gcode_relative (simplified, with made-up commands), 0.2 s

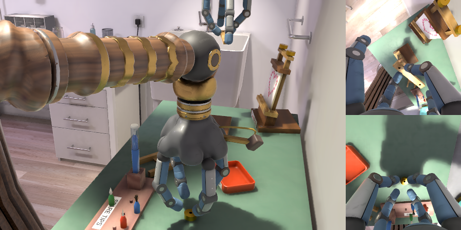R 540 -165 865, 0 0 -100, -87 -50 0, 35, tips 0 -27 179, 28 0 179, 0 28 178, -28 0 179. L 607 304 1114, -1 3 -100, 100 6 -1, 13, tips 0 16 178, 116 0 177, 0 -17 178, -117 0 177. Camera 555 -733 1283, -8 92 -39, 100 9 1

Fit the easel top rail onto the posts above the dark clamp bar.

T1 G91 G1 X0.0 Y0.0 Z0.0 A0.0 B0.0 C0.0 S35.5
T2 G91 G1 X-3.5 Y-12.8 Z4.2 A-1.3 B4.7 C-6.1 S0.2
